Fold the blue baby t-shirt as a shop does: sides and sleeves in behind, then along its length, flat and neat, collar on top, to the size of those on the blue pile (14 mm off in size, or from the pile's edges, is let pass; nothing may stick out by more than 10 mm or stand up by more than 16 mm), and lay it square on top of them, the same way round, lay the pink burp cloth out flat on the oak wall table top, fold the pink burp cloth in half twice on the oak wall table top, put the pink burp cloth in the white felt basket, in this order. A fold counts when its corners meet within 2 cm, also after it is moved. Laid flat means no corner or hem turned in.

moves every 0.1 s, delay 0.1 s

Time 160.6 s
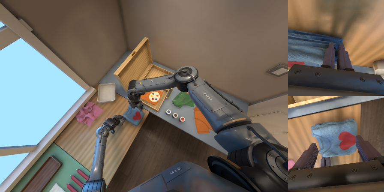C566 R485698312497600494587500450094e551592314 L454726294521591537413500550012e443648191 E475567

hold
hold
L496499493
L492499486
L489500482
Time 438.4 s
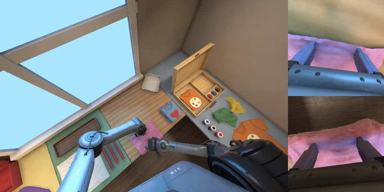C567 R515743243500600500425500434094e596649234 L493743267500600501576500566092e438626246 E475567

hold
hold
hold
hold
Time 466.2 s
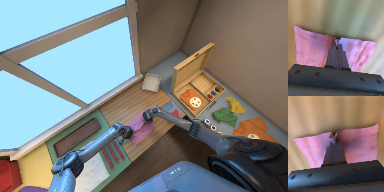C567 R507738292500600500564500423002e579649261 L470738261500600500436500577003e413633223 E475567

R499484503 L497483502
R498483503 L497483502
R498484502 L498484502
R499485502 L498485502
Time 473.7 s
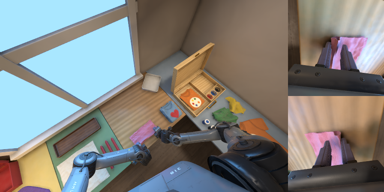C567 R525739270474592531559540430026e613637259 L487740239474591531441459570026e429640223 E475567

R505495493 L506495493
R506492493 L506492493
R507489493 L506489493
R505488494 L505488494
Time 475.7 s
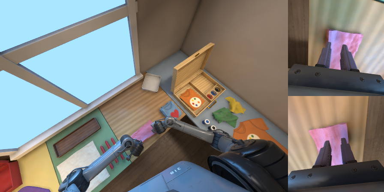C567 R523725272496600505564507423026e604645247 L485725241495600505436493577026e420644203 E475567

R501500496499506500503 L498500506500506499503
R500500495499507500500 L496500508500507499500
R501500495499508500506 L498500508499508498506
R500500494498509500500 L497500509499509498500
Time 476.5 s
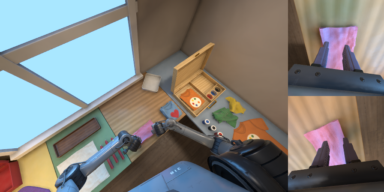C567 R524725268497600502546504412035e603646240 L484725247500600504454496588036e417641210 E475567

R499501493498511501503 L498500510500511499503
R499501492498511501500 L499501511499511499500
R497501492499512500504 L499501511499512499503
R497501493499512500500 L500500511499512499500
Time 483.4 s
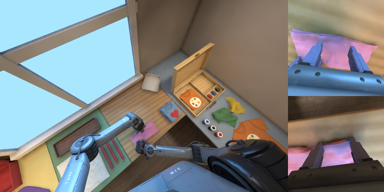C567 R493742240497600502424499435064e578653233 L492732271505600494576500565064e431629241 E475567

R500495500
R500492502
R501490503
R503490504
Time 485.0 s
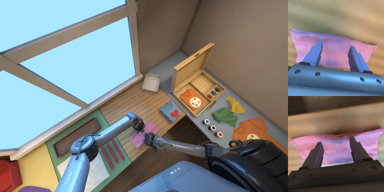C567 R507734253496600505424500435064e593650233 L492732271505600494576500565064e431629241 E475567

hold
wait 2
R500502500 L500503500
R500505499 L501506499
R500507499 L501508499
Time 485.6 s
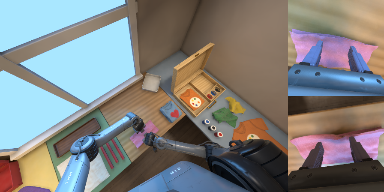C567 R507734253496600505424500435064e593650232 L492732271505600494576500565064e432629241 E475567

R501509500 L501510499
R501510501 L501512499
R500511500 L502512499
R500510500 L501512500
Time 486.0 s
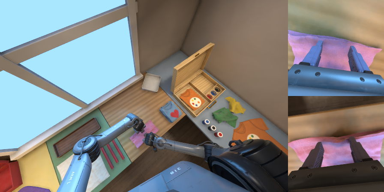C567 R508738253496600505424500435064e592650232 L492737270505600494576500565064e434630240 E475567

R499509500 L500511500
R499508500 L500509499
R500506500 L501506499
L501503500
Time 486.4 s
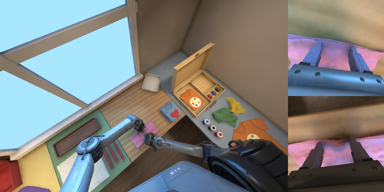C567 R507742253496600505424500435064e590650232 L492742270505600494576500565064e437632239 E475567

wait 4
R500501500 L500501500
R500502500
L500502500
hold
hold
R500503500
R500503500500500500496 L500502500500500500496
R500502500
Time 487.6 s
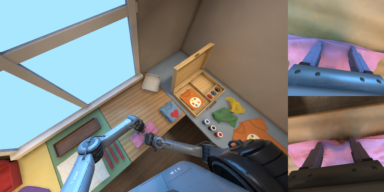C567 R507743253496600505424500435064e590650232 L493742270505600494576500565064e437632239 E475567

R501502500500500500496 L500502500500500500496
L500502500500500500497
hold
R500502500500500500497
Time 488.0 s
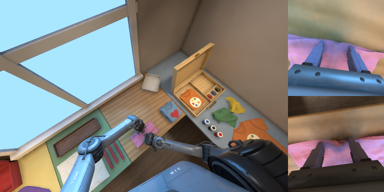C567 R507743253496600505424500435061e590650232 L493742270504600495576500565058e437632239 E475567

hold
hold
hold
hold
R500503500500500500497 L500502499500500500497
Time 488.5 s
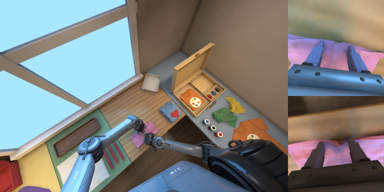C567 R507743253496600505424500435058e590650232 L493742270504600495576500565058e437632239 E475567

hold
R501502500
hold
hold
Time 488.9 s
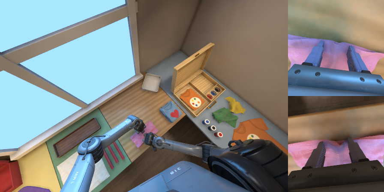C567 R507743253496600505424500435055e590650232 L493742270504600495576500565055e437632239 E475567

L500503499
R500503500501500500495 L500503499500500500495
L500502499
R501502500
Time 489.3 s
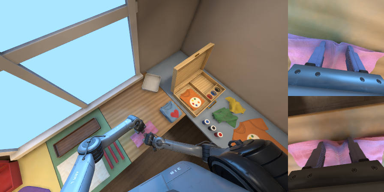C567 R507743253495600505424500435051e590650233 L493742270504600495576500565050e437632239 E475567

hold
R501503500500500500495 L500502499500500500495
hold
L499503499
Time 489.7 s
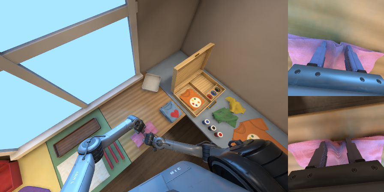C567 R507743253495600505424500435046e590650232 L493742270504600495576500565046e437632239 E475567

R501502500
R501502500500500500495 L500502499499500500495
hold
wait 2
R501503499500500500495 L500503499500500500496
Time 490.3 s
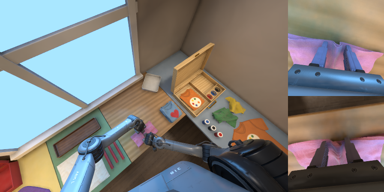C567 R507743253495600505424500435041e590650232 L493742270504600495576500565041e437632240 E475567

hold
L499502499500500500497
R501502499
R501502499500500500495 L499503499500500500497
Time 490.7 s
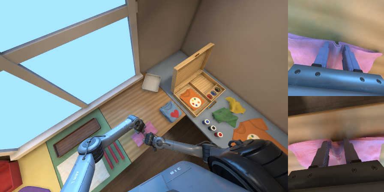C567 R507743253495600505424500435037e590650232 L493742270504600495576500565035e437632239 E475567

hold
hold
hold
R501503499500500500495 L499502499499500500495
hold
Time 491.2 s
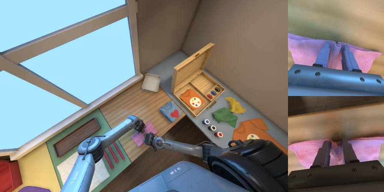C567 R507743253495600505424500435033e591650232 L493742270504600495576500565032e437632239 E475567

R501503500500500499497 L500503499
R501502500
R501502500500500500497 L500503499500499500495
L500502499
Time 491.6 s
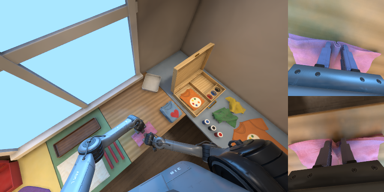C567 R507742253495600505424500435026e590650232 L493742270504600495576500565028e437632240 E475567

R501503499
L499503499
R501503500500500500495 L499503499500500500495
hold
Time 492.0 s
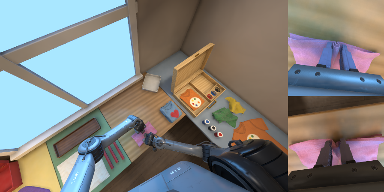C567 R507743253495600505424500435019e590650232 L493742271504600495576500565019e437632239 E475567

hold
R501502499
R501502499500500499495 L499502499500500500495
R501503500
R501503500500500500497 L500503499
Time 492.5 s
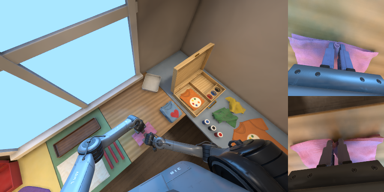C567 R507742253495600505424500435015e590650232 L493742270504600495576500565014e437632239 E475567

hold
R501503500500500500494 L500502499499500500493
R501503500500500500494 L500502499499500500493
L500503499
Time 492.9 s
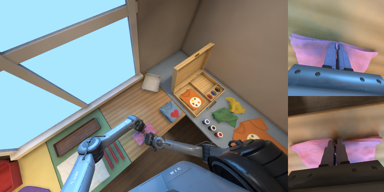C567 R507742253495600505424499435008e590650232 L493742270504600495576500565006e437632240 E475567

hold
R502502500
L500502499
R501503499
hold
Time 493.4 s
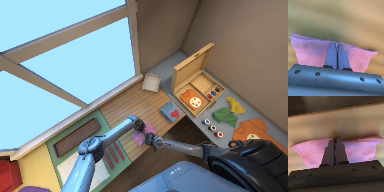C567 R507742253495600505424499435007e591650232 L493742270504600495576501565006e437632239 E475567

hold
hold
L500503499
hold
hold
R501502499 L500502499
hold
hold
R501503499
L500503499
hold
hold
L500502499
hold
hold
R501502499
L500503499
hold
R501503499
L500502499
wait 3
L500503499
hold
hold
L500502499
hold
R501502499
hold
L500503499
R500503499
L500502499
hold
R501502499
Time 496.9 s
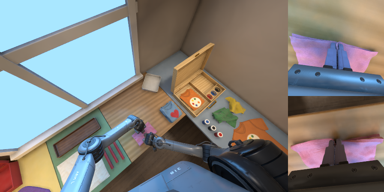C567 R507743253495600505424500435005e591650232 L493742270504600495576501565006e437632239 E475567

hold
hold
hold
R501503499 L500503499
hold
hold
R501502499 L500502499
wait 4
R501503499
L500503499
hold
hold
R501501499 L500501499
R501500499 L500500499
R500499499 L499499499
R500498499 L499498500
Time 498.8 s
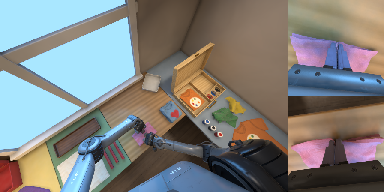C567 R507742253495600505424500435005e591650232 L493742270504600494576501565006e437632239 E475567

R500498500 L499498500
R500498500 L500498500500500500495
hold
hold
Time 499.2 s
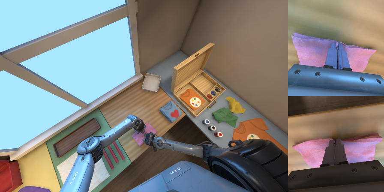C567 R507741253495600505424500435005e591650232 L493741270504600494576501565005e436632239 E475567

hold
hold
R500500500
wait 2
R500498500 L500498500
R500496500 L500496500
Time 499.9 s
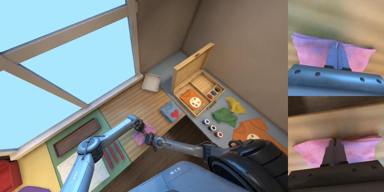C567 R507741253495600505424500435005e591650232 L493741270504600494576501565004e436632240 E475567

R500494500 L500495501
R500494500 L500494500
R500494500 L499494500
R499494500 L499494500
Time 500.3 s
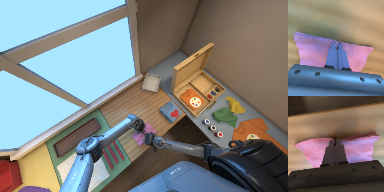C567 R507739253495600505424500435005e592650232 L493739270504600494576501565004e435631240 E475567

R499493500 L500493501
R500492501 L500492501
R500492501 L500492501
R500492501 L499492501
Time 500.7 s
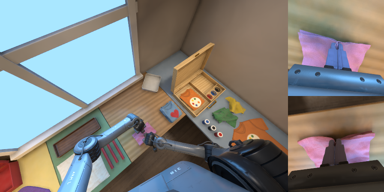C567 R507735254495600505424500435005e593650232 L492735270504600494576501565004e433630240 E475567

R500492501 L499492501
R499492501 L499492501
R499491501 L499491501500500499500
R499491501 L499491501
